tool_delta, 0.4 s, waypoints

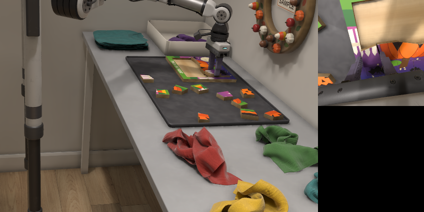R 281 621 1794, 1 100 0, -34 0 94, 44. Base. Camera 663, 4 41 91, 99 -11 0

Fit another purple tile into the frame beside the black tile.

R498499502500501500491 B500500500
